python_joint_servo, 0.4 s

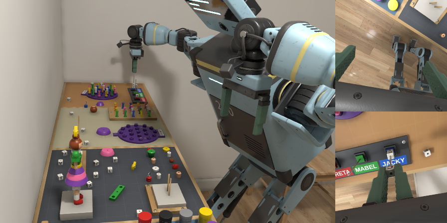R joints 107 115 -82 58 96 -90 -40, 100 -840 122, 0 0 -100, -30 -95 0, 13. L joints 156 60 -88 132 126 -102 76, 321 244 280, 0 0 -100, 0 -100 0, 110. Torso joints 366. Base. Camera 876 809 576, -49 -80 -35, -86 50 8
right.servo_j([1.868, 2.015, -1.430, 1.012, 1.683, -1.566, -0.694])
right.gripper.move(0.013)
left.servo_j([2.719, 1.056, -1.537, 2.309, 2.197, -1.773, 1.326])
left.gripper.move(0.110)
torso.move(0.366)
base.move(0.000, 0.000, 0.000)

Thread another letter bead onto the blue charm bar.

right.servo_j([1.890, 2.014, -1.482, 1.014, 1.700, -1.534, -0.692])
right.gripper.move(0.007)
